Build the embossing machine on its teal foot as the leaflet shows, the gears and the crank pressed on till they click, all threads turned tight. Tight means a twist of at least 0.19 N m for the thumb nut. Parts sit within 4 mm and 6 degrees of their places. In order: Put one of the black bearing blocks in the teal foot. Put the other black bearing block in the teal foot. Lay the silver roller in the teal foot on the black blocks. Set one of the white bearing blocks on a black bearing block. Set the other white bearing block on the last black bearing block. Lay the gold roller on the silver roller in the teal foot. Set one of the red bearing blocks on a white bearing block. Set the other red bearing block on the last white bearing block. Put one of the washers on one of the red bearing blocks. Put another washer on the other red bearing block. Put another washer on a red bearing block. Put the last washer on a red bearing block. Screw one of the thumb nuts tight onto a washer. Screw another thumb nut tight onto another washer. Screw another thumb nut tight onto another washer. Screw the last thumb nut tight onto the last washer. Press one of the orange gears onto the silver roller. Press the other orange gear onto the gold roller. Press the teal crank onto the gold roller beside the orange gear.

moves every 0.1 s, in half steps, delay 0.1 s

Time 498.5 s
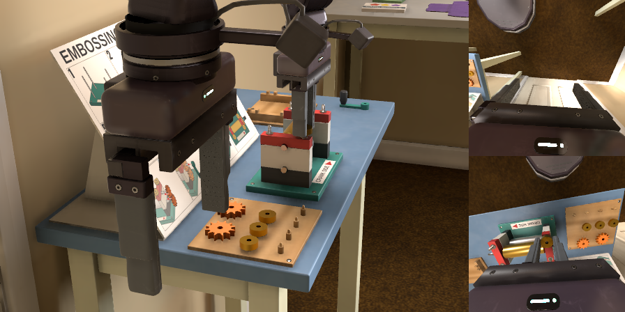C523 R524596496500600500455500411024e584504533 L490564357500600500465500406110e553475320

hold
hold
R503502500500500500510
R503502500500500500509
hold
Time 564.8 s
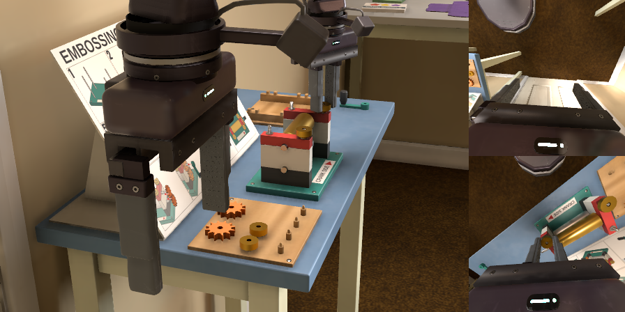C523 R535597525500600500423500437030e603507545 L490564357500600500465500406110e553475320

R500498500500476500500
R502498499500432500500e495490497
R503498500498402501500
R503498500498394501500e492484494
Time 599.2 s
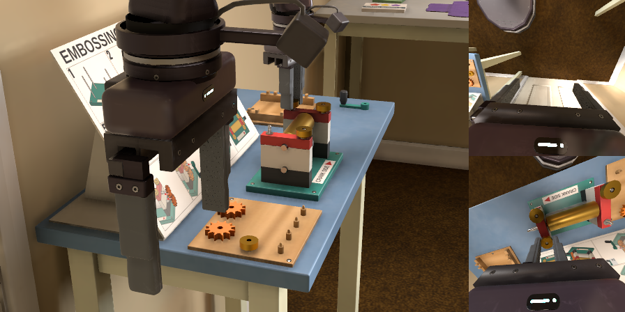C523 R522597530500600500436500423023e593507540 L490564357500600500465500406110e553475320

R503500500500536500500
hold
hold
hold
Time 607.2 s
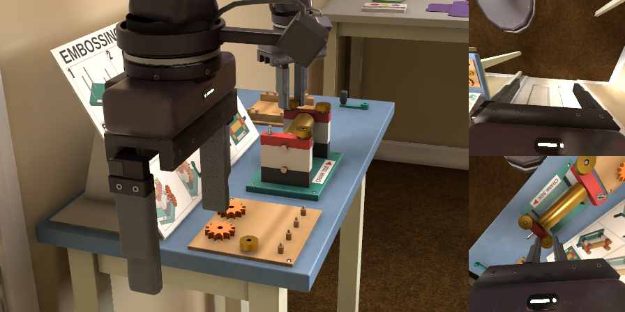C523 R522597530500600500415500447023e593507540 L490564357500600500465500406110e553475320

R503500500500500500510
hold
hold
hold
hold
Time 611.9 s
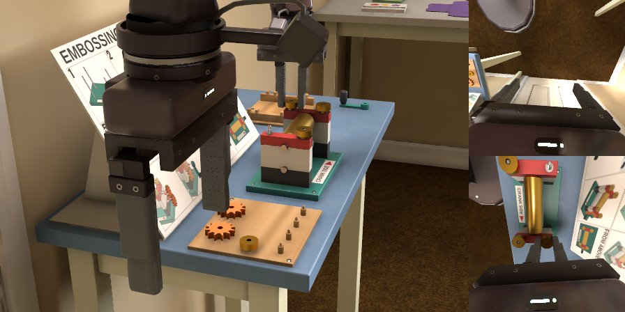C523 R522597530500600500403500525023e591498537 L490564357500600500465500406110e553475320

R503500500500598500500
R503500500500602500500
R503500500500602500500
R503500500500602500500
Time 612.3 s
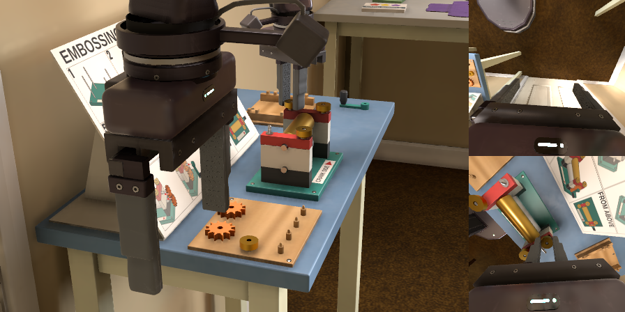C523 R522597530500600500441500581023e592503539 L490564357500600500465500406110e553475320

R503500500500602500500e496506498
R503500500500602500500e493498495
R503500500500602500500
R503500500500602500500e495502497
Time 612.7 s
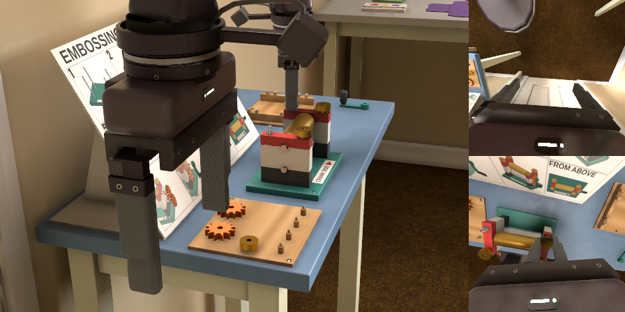C523 R522597530500600500515500599023e592505539 L490564357500600500465500406110e553475320

R503500500500602500500
R503500500500602500500e493498495
R503500500500602500500
R503500500500602500500e493498495
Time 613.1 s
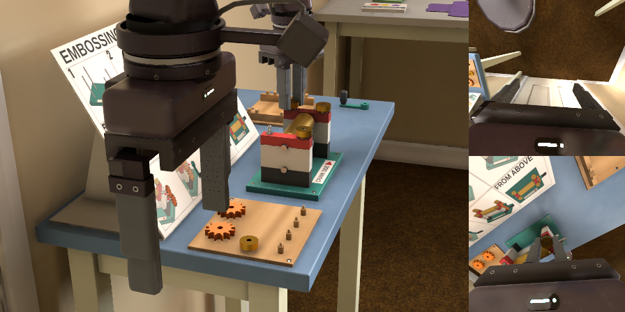C523 R522597530500600500581500559023e592505539 L490564357500600500465500406110e553475320

R503500500500602500500
R503500500500598500500e495504497
R503500500500578500500
R503500500500550500500e492494494
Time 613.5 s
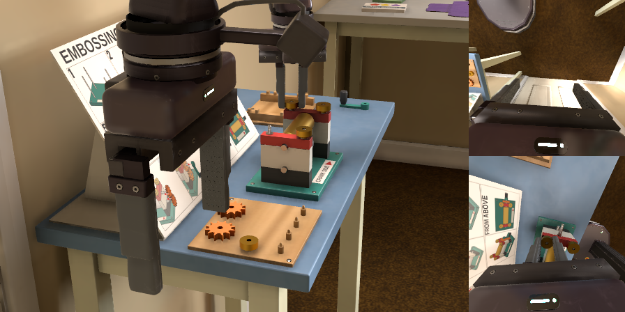C523 R522597530500600500599500488023e592505539 L490564357500600500465500406110e553475320

R503500500500528500500
hold
hold
R503500500500504500510
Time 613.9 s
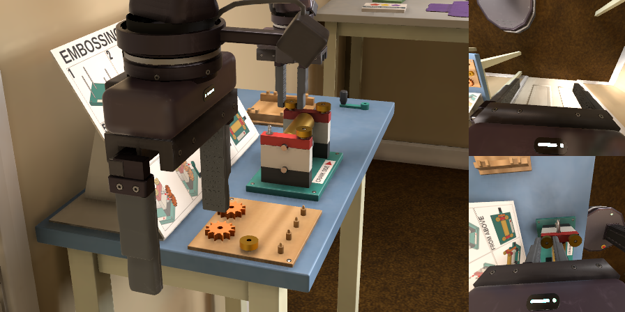C523 R522597530500600500594500467023e592504539 L490564357500600500465500406110e553475320

hold
hold
hold
hold
hold
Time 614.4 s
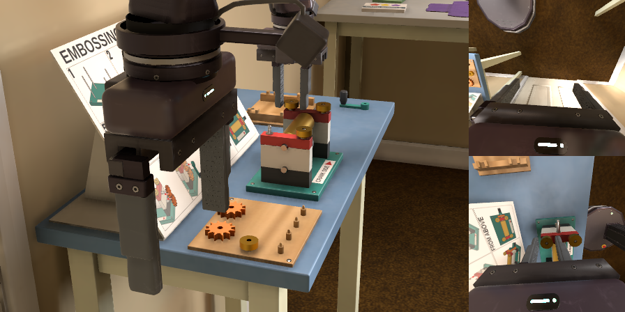C523 R522597530500600500594500466033e592504539 L490564357500600500465500406110e553475320

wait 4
R503498500
hold
hold
R503478500
R502458496500498500500
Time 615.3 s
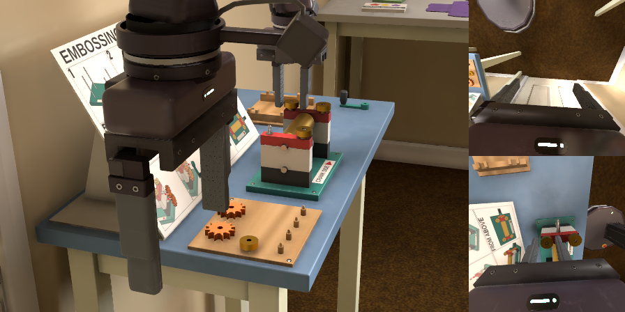C523 R522597530500600500594500465033e592504539 L490564357500600500465500406110e553475320

R496450474500482500500e488462484
R490454450500464500500e478456474
R484478424500448500500e464472468
R478504405500434500500
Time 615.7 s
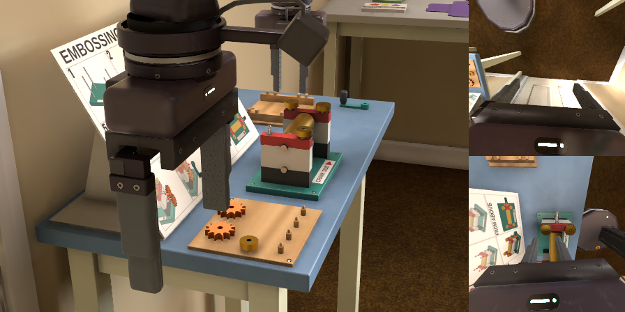C523 R521588524500600500598500479033e591497537 L490564357500600500465500406110e553475320

R476516396500428500500
R476516396500428500500
R477514398500426500500
R480514398500426500500
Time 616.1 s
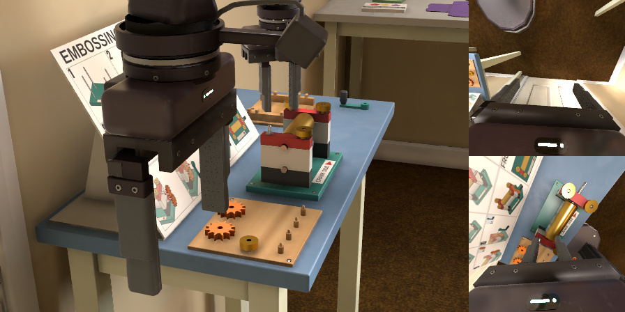C523 R515590502500600500595499531033e580495528 L490564357500600500465500406110e553474320

R480514398498428501500
R478514399498428501500
R475514399498428501500
R477516398500428500500
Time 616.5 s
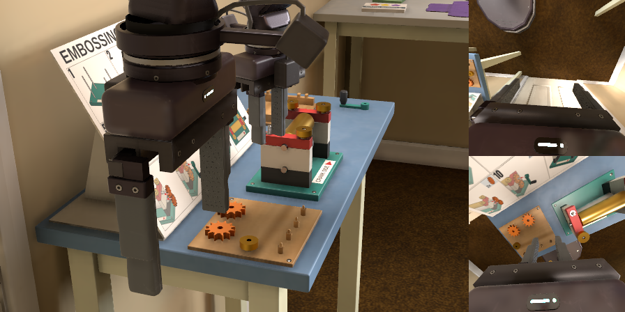C523 R510593479500600500563499577033e570495514 L490564357500600500465500406110e553474320

R478520399500430500500
R481528405498434501500
R485544428498446501500
R489558451498462501500
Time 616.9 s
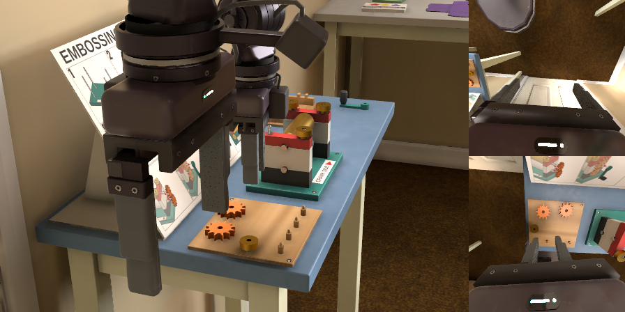C523 R504599457500600501514499599033e561498495 L490564356500600500465500406110e553474320

R497554476498482501500
R500538494
R501518502
R504504502501500502500
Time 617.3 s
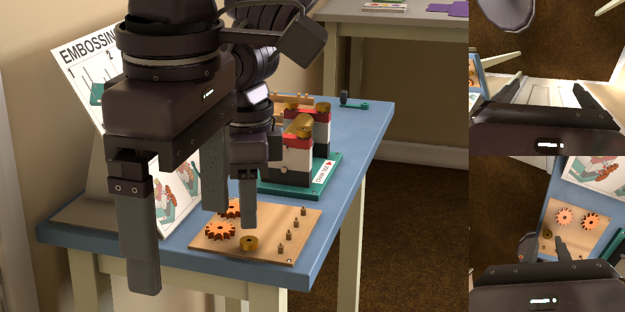C523 R502610450500600500497500600033e558505488 L490564357500600500465500406110e553474320

hold
R503498500500500500500
hold
hold
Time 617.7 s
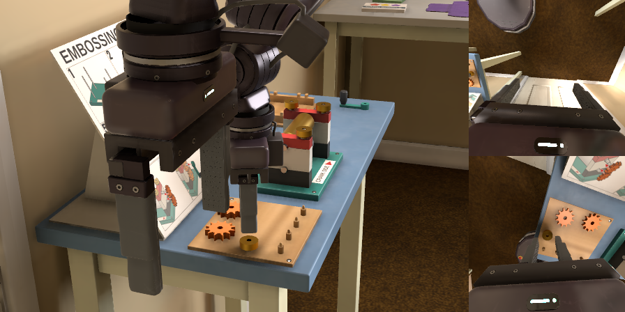C523 R502611449500600500497500600033e558505487 L490564357500600500465500406110e553474320

hold
hold
R504498502
R505498503
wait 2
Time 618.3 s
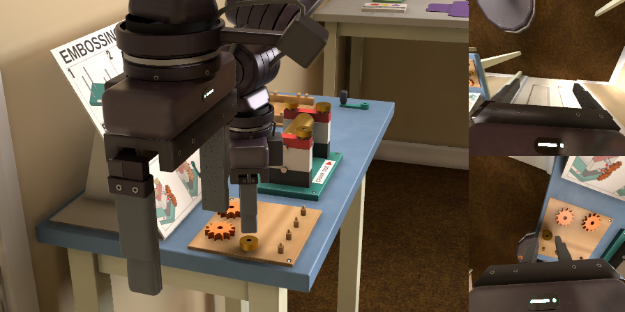C523 R502611450500600500497500600033e558505487 L490564357500600500465500406110e553474320

R501498502
hold
R504508502
R504528502
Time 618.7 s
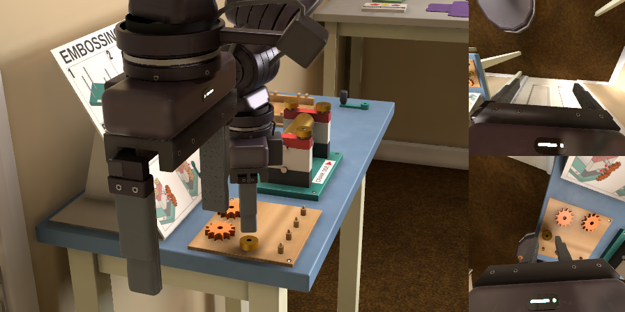C523 R502611450500600500497500600033e558505487 L490564357500600500465500406110e553474320

R504538502e495540497
R501536502e496546495
R501526502
R503510500
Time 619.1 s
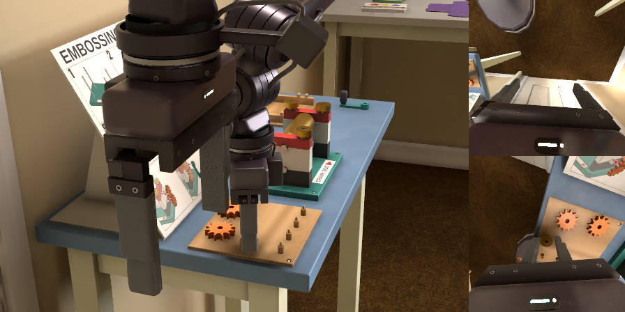C523 R502619450500600500497500600033e557512487 L490564357500600500465500406110e553474320

hold
R504498502498500501484
hold
R504498502500500500500
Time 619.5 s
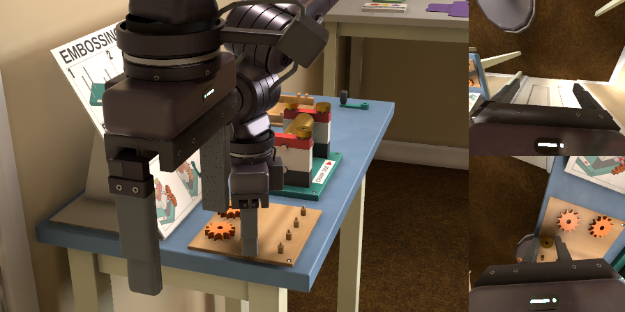C523 R502619450500600500497500600033e557513487 L490564357500600500465500406110e553474320

R503498500
hold
hold
hold
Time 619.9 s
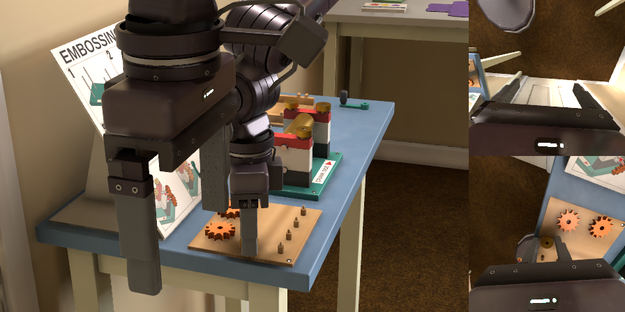C523 R502619450500600500497500600033e557513487 L490564357500600500465500406110e553474320

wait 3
R504498502500500500492
hold
hold
R501484502
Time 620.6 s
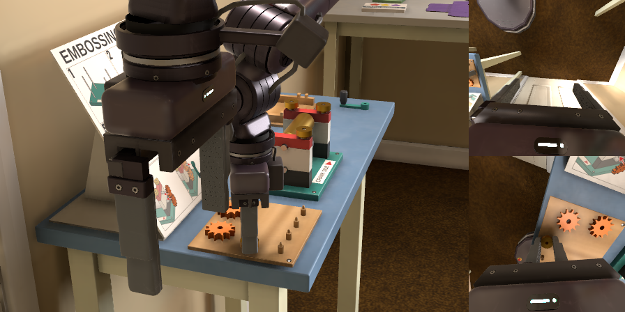C523 R502619450500600500497500600023e557513487 L490564357500600500465500406110e553474320

R503470503500498500500
R506454513500492500500
R509442529500482500500
R513442555500464500500
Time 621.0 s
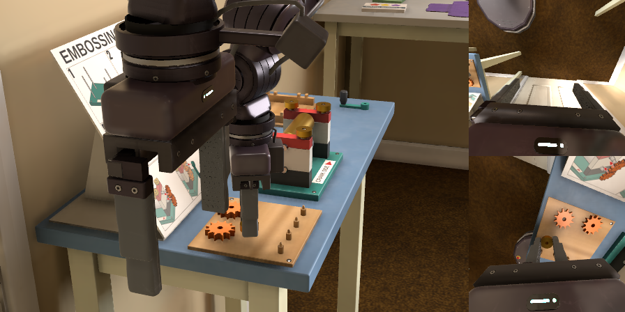C523 R503612452500600500492500600023e558509489 L490564356500600500465500406110e553474320

R516452576500450500500
R517458586500444500500
R518460588499442498500
R518458588500444500500e531466550
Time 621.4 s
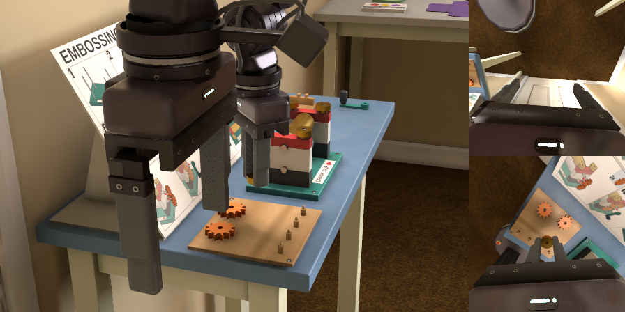C523 R506601468500600500455500589023e563497501 L490564357500600500465500406110e553474320

R517458586500444500500e533478553
R517458586500442500500e532484549
R519460585500444500500e532488546
R516464576500450500500e529494539
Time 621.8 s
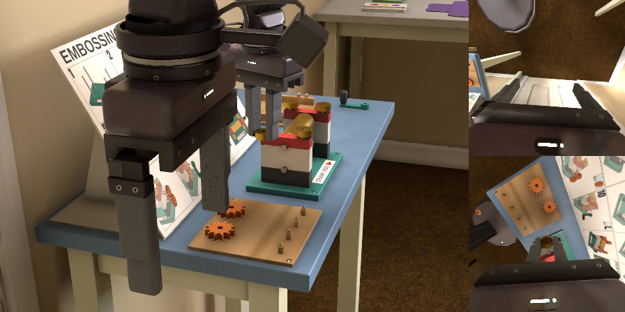C523 R509592487500600500422500562023e571490514 L490564357500600500465500406110e553475320

R514470565502456499500e524498530
R510478545502468499500e514502519
R507486529500480500500e508504512
R505494514
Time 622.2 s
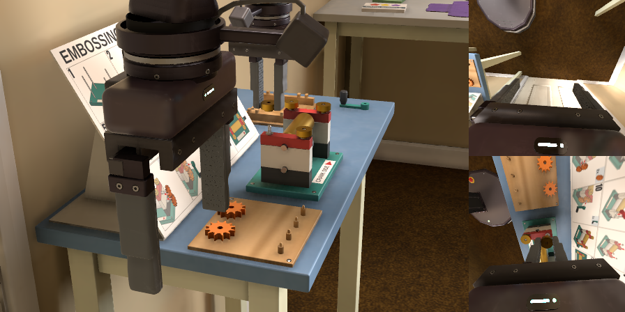C523 R511587500500600500407500537023e578489522 L490564357500600500465500406110e553475320

R504496505500498500500
hold
hold
R503518500
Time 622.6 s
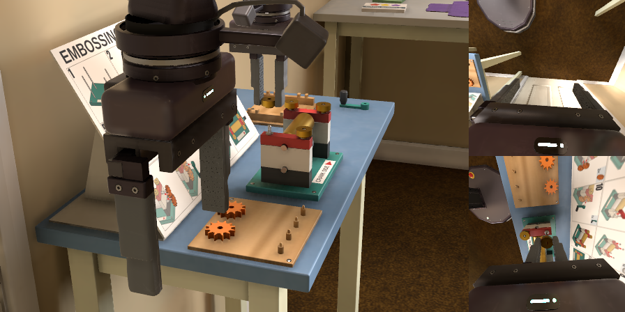C523 R511586501500600500406500535023e579489523 L490564357500600500465500406110e553475320

R503534500
R501534502
R501524502
R504518499
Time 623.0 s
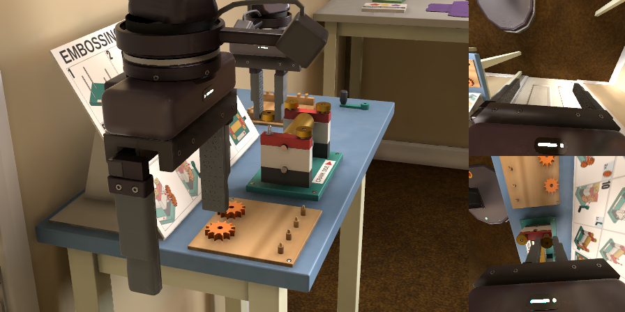C523 R511593501500600500406500535023e577492523 L490564357500600500465500406110e553475320

R503512500
hold
R503500500
hold
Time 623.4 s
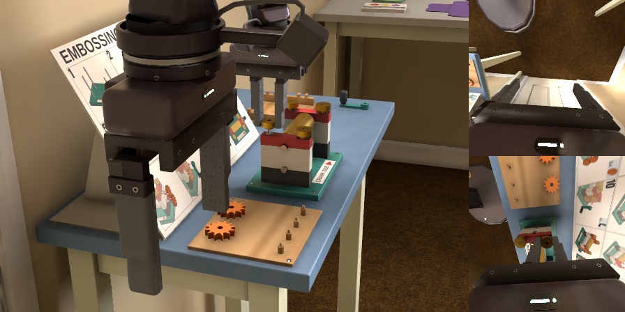C523 R511595501500600500406500535023e577493523 L490564357500600500465500406110e553475320

hold
R504504502
R504508502500508500500
R503506500500544500500
R501502502500584500500
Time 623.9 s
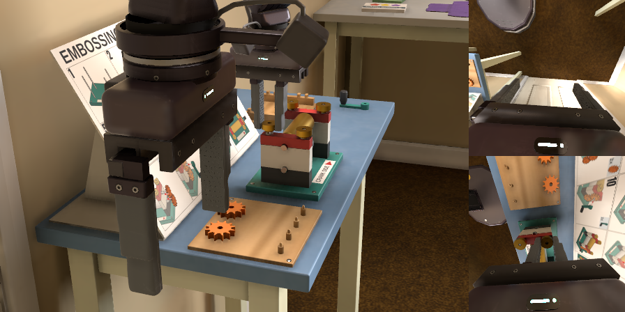C523 R511596501500600500409500541023e576494523 L490564357500600500465500406110e553475320

R501502502500602500500
R503502500500606500500
R503502500500606500500
R503502500500606500500
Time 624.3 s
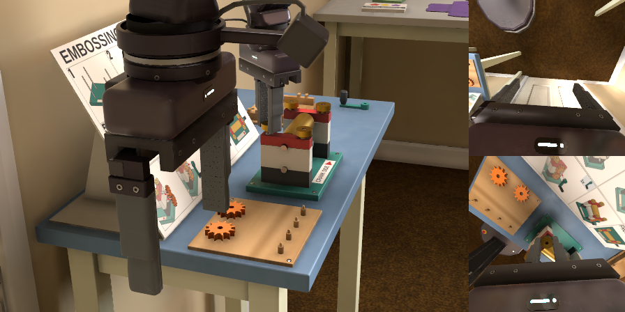C523 R511596501500600500463500593023e577500525 L490564357500600500465500406110e553475320

R503502500500606500500e496522501
R503502500500606500500e497502497
R503502500500606500500
R503502500500606500500e496500495
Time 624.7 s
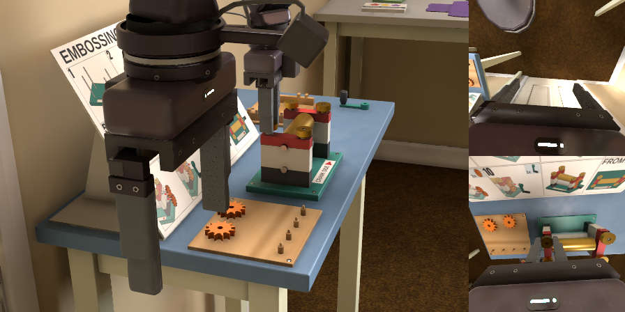C523 R511596501500600500541500591023e577503526 L490564357500600500465500406110e553475320

R503502500500608500500
R503502500500606500500e496500495
R503502500500606500500
R503502500500606500500e496500495
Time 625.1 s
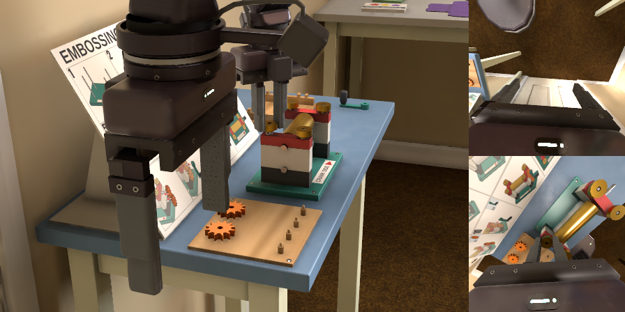C523 R511596501500600500594500534023e577503526 L490564357500600500465500406110e553475320

R503502500500606500500
R503502500500606500500e496500495
R503502500500606500500
R503502500500606500500e496500495
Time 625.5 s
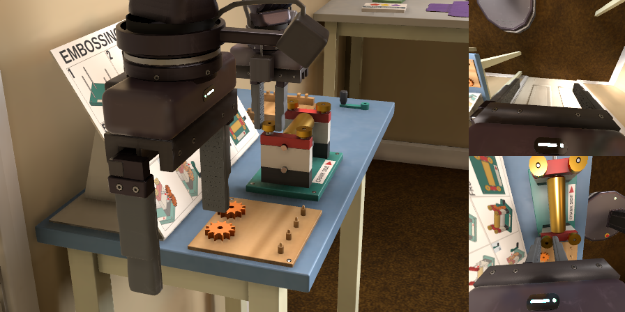C523 R512596501500600500589500455023e577503527 L490564357500600500465500406110e553475320

R503502500500606500500
R503502500500604500500e497500497
R501502502498606501500
R501502502500606500500e496500495
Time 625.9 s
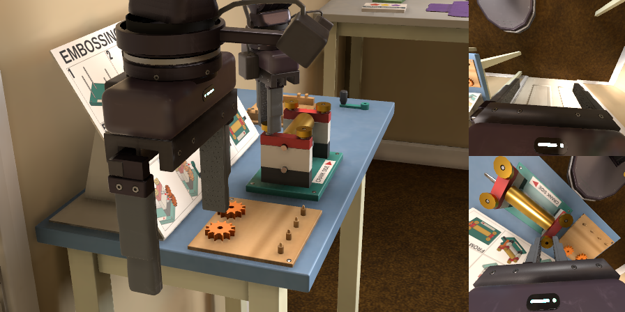C523 R512596501500600500530500405023e577503527 L490564357500600500465500406110e553475320

R501502502500606500500
R501502502500600500500e498514501
R501502502498576501500
R501502502500548500500
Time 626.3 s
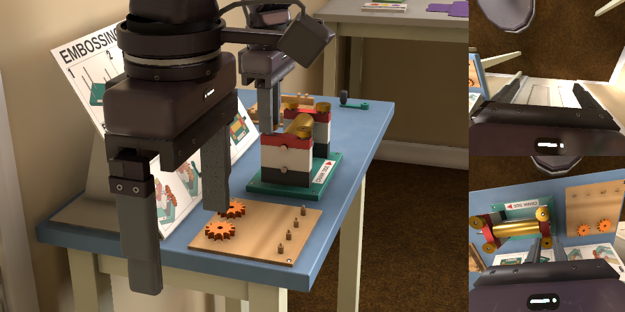C523 R512596501500600500456500410023e577505527 L490564357500600500465500406110e553474320

R501502502500524500500
hold
hold
R501502502500500500510
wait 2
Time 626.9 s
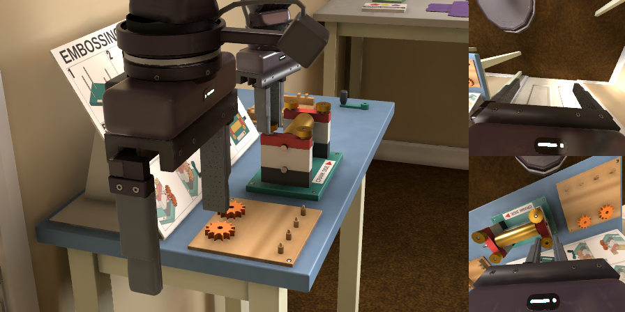C523 R512596501501600500442500419023e577506527 L490564357500600500465500406110e553474320

hold
hold
hold
R504496502500492503500
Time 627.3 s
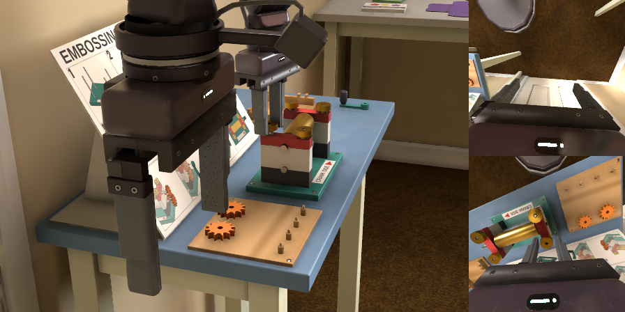C523 R511597501501600500442500419033e577506527 L490564357500600500465500406110e553474320

R504496502498454501500
R504498502500412500500e492482488
R503500500500394500500
R503498500500392500500
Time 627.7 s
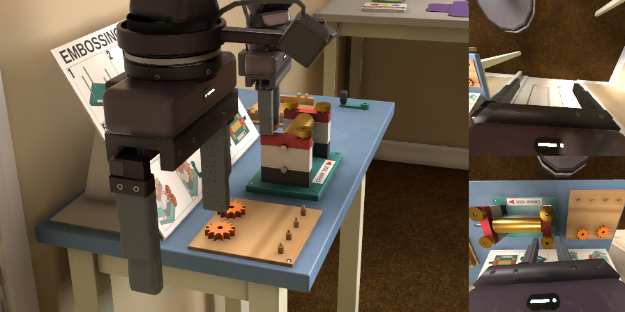C523 R511597501500600500483500401033e577504527 L490564357500600500465500406110e553475320

R503498500500394500500e494478487
R503498500500394500500
R503498500500392500500e494474484
R504500502500392500500
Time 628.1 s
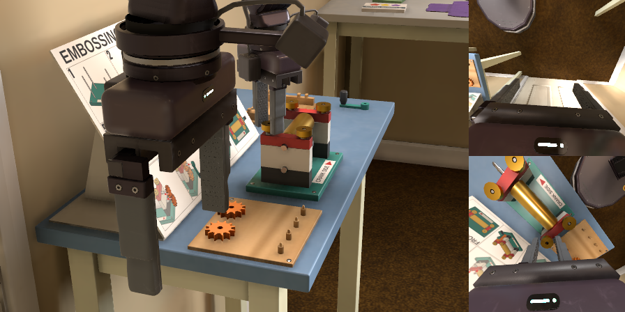C523 R511596501501600500560500420033e576499525 L490564357500600500465500406110e553475320

R503498500500392500500e494492490
R503498500498394501500
R503500503498394501500e497500497
R503500503500392500500e497502497
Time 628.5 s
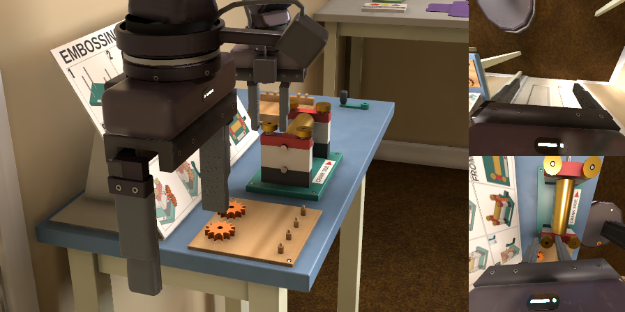C523 R511596501500600500600500490033e576495523 L490564357500600500465500406110e553475320

R503500503500392500500e495502494
R503498500500392500500e497502497
R503498500500392500500e497502497
R503498500500392500500e497502497
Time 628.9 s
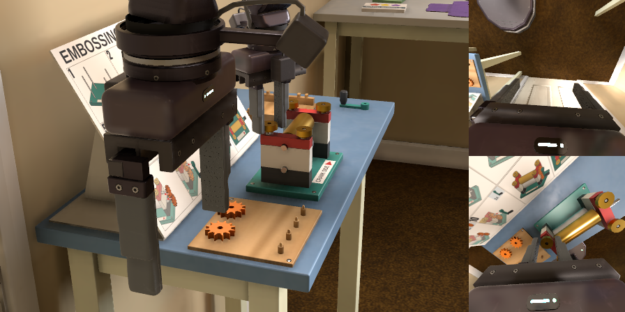C523 R511596501501600500574500567033e576495523 L490564357500600500465500406110e553475320

R503498500498394501500e496506498
R503500500498394501500
R503500503500392500500e496502495
R501498502501392502500
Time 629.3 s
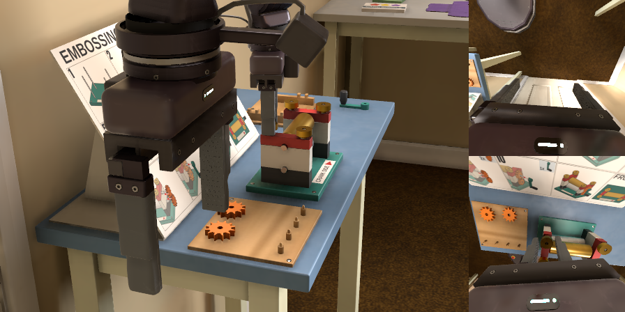C523 R512597501500600500502500600033e576495523 L490564357500600500465500406110e553475320

R503498500500392500500e497502497
R503498500500392500500e497506500
R504500502500392500500e497506500
R503498500500392500500e496506498
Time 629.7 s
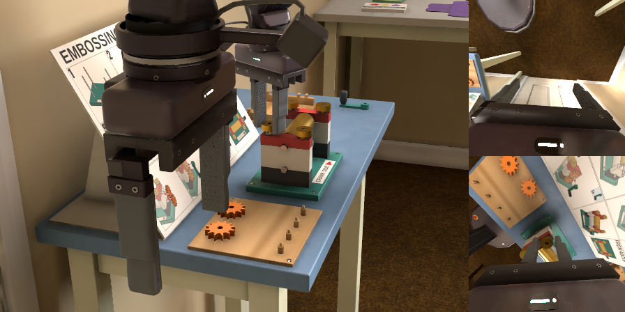C523 R511596501500600500428500569033e576495523 L490564357500600500465500406110e553475320

R503500500500392500500e496508498
R503500503500398500500
R504500502500424500500
R503498500500452500500
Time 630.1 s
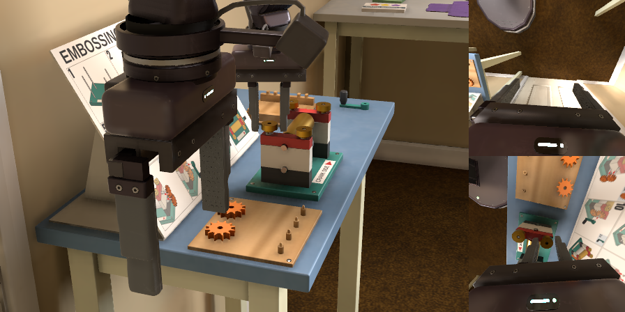C523 R511597501500600500400500498033e576495523 L490564357500600500465500406110e553475320

R503498500500478500500
R503498500500494500500
hold
R504498502500500500484
